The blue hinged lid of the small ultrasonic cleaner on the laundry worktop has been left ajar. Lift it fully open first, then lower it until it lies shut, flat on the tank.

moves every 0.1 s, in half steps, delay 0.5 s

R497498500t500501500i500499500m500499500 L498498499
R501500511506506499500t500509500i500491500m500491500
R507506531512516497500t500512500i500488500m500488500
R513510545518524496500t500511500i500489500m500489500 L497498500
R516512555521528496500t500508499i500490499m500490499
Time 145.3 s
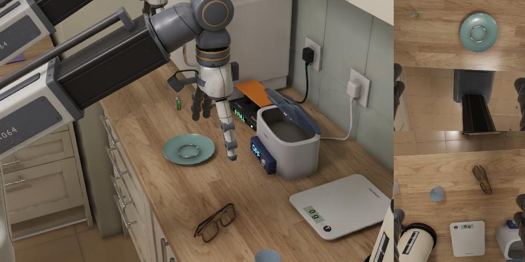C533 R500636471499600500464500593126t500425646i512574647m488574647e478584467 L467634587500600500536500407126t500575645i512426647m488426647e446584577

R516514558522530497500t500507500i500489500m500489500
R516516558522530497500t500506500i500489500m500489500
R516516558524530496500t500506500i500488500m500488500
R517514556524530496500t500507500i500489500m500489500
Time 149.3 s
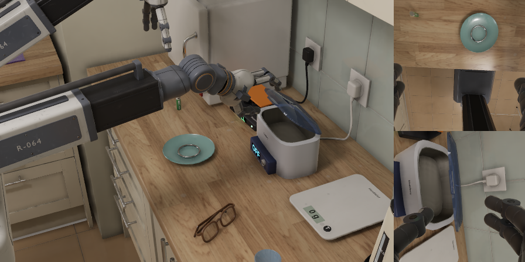C533 R532664548566556550558420514059t500461645i512537646m488537646e470629505 L467634588500600500536500407126t500575645i512426647m488426647e446584577

R544498506515506507500
R538478504516506505500
R536464500522508502500
R538458499527510498500t500501500
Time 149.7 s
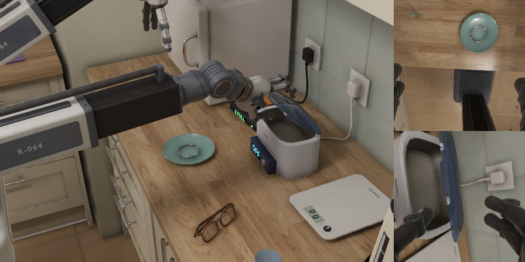C533 R543671551564558551562422511059t500461645i512537646m488537646e480633507 L467634588500600500536500407126t500575645i512426647m488426647e446584577

R546462500531510499500
R550470501534512501500
R554480502536514503500
R553490503535514504500t500502500
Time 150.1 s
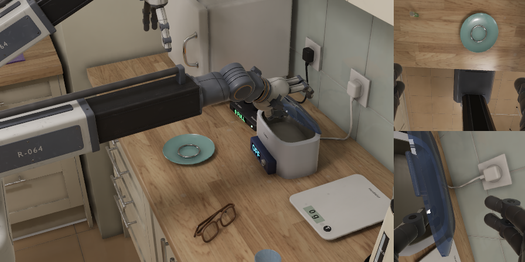C533 R553669552564553555566425496060t500460645i512537646m488537646e492634508 L467634588500600500536500407126t500575645i512426647m488426647e446584577

R550500504530514503500
R546506503526514502500
R533506503517512501500
R520502503511508499500
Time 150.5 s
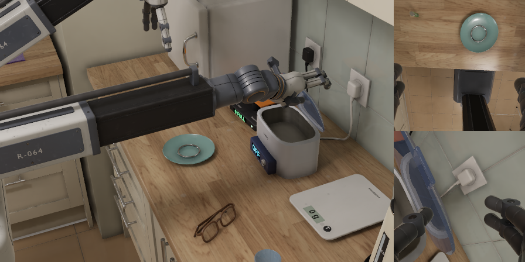C533 R563663553569542560565428475060t500460645i512537646m488537646e497635506 L467634588500600500536500407126t500575645i512426647m488426647e446584577

R508500503
hold
R500498500 L498496499
hold
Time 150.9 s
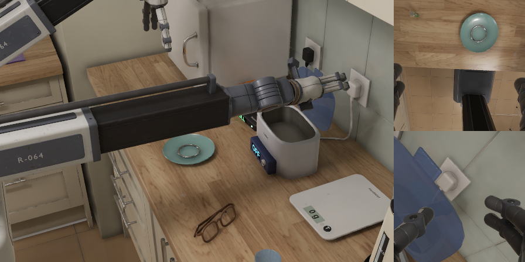C533 R575664554574530560563438453059t500461646i512537646m488537646e506642507 L467634588500600500536500407126t500575645i512426647m488426647e446584577

R498500499500500500500
R495514496505500506500
R492528494507498513500
R491536495506498512500
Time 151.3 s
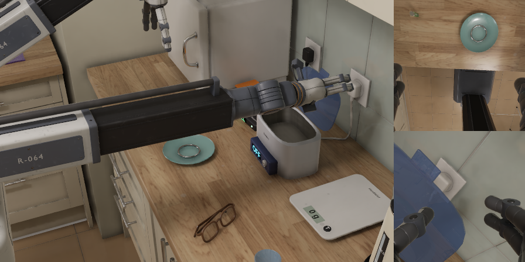C533 R576664554575528559562439451059t500461645i512537646m488537646e507643508 L467634587500600500536500407126t500575645i512426647m488426647e446584577

R488536499503496510500t500499500
R482526501499494507500
R477516500494492508500
R468504496489486507500
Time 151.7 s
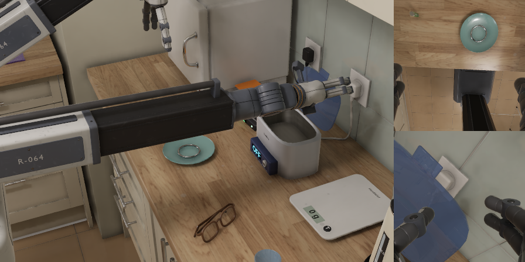C533 R576667553574530561565443449059t500462645i512537646m488537646e508645507 L467634587500600500536500407126t500575645i512426647m488426647e446584577

R461494492485482506500
R452488490477482500500
R446488491471484492500
R441494495467488490500
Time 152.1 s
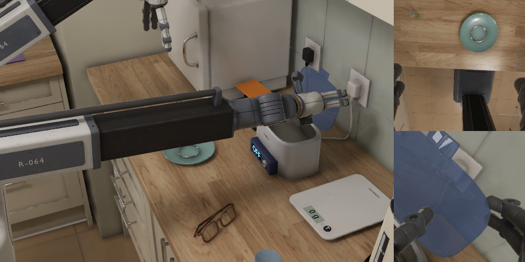C533 R572674554569535563571447452060t500461645i512539646m488537646e507648505 L467634587500600500536500407126t500575645i512426647m488426647e446584577

R437500497465490490500
R434504500463492489500
R433510501463494489500
R432520506463496492500
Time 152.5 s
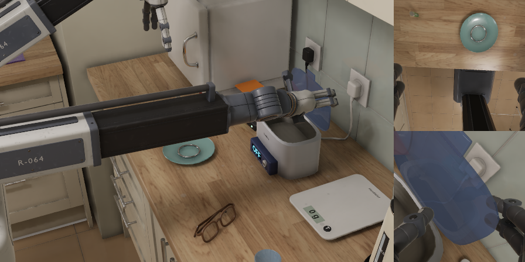C533 R563673552561546565575441471060t500461645i512539646m488538646e502642503 L467634587500600500536500407126t500575645i512426647m488426647e446584577

R434528507462500493500
R437536509461502495500
R440542512462502496500
R452544513468504498500
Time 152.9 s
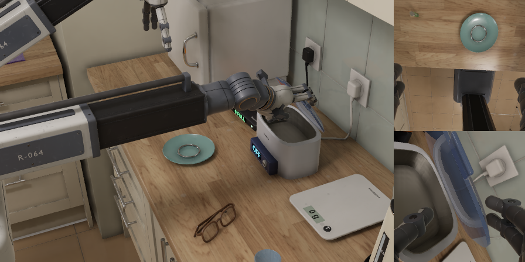C533 R551674552561556557572431490060t500461645i512538646m488539646e493638505 L467634587500600500536500407126t500575645i512426647m488426647e446584577

R462542513474506498500
R470536512478506498500
R477532507483504499500
R485524503489502501500
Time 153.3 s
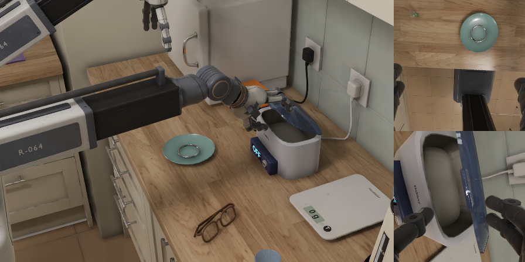C533 R536683553564567537568428513060t500461645i512538646m488539646e476639517 L467634587500600500536500407126t500575645i512426647m488426647e446584577

R490518503
R496516502498500503500
R498512499
R498508499500500503500
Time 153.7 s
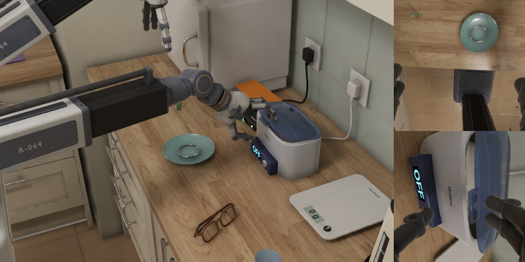C533 R529692556566572523568430522060t500461645i512538646m488538646e469645526 L467634588500600500536500407126t500575645i512426647m488426647e446584577

hold
hold
R498490499500500500500t500495500i500502501m500503501
R492472497501500498500t500486500i500512501m500513501
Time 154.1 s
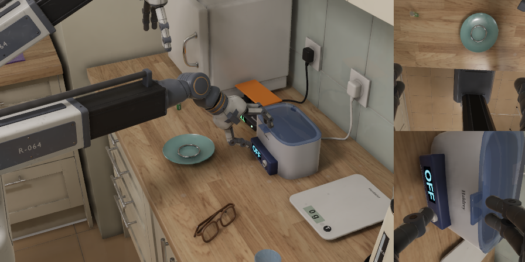C533 R528695556565573522569431523061t500461645i512539646m488539646e469647527 L466634587500600500536500407126t500575645i512426647m488426647e446584577

R481450493t500479500i500521500m500521500
R463436486500500497500t500474500i500524500m500524500
R447430480t500479500i500523499m500523499
R438434475t500484500
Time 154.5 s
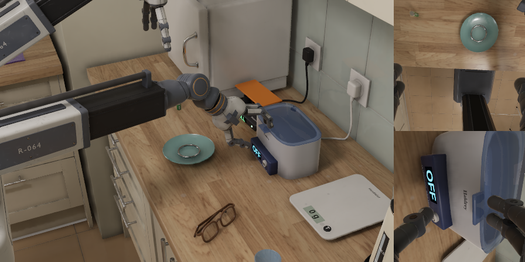C533 R527695556565573522569431523063t500460645i512540646m488540646e468647527 L467634587500600500536500407126t500575645i512426647m488426647e446584577

R435438473501500498500t500493500i500508499m500508499
R437444474502500497500t500496500i500503500
R449460478
R465474486500500497500
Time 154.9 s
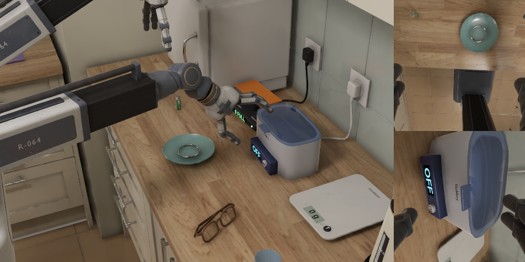C533 R521683553566571522568430523116t500433646i512566647m488566647e461637524 L467634588500600500536500407126t500575645i512426647m488426647e446584577

R483486492
hold
hold
hold
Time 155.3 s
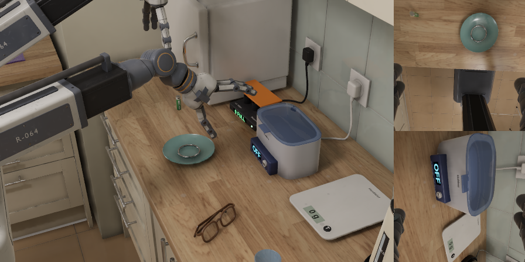C533 R508672548567570523567429522126t500425646i512574646m488574646e448629517 L467634587500600500536500407126t500575645i512426647m488426647e446584577

hold
hold
hold
hold
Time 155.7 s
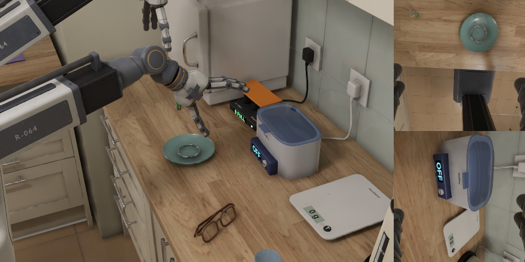C533 R506671547568570523566428522126t500424646i512574647m488574646e446628517 L467634587500600500536500407126t500575645i512426647m488426647e446584577

hold
hold
hold
hold
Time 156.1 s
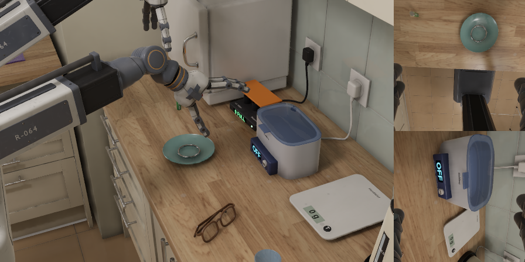C533 R506671547568570523566428522126t500424646i512574647m488574646e446628517 L467634587500600500536500407126t500575645i512426647m488426647e446584577

hold
hold
hold
hold
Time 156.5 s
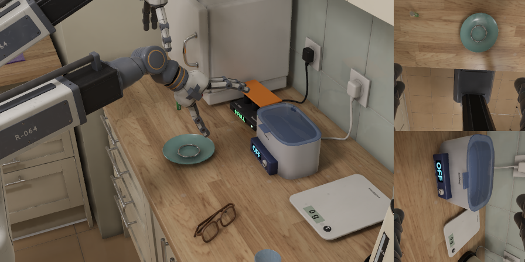C533 R506671547568570523566428522126t500424646i512574647m488574646e446628517 L467634587500600500536500407126t500575645i512426647m488426647e446584577

hold
hold
hold
hold
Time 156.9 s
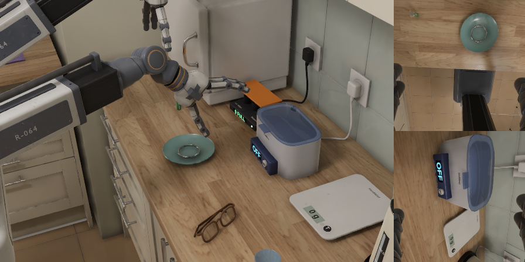C533 R506671547568570523566428522126t500424646i512574647m488574646e446628517 L467634587500600500536500407126t500575645i512426647m488426647e446584577

hold
hold
hold
hold
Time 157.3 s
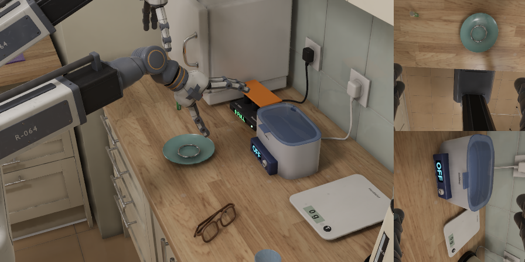C533 R506671547568570523566428522126t500424646i512574647m488574646e446628517 L467634587500600500536500407126t500575645i512426647m488426647e446584577

done
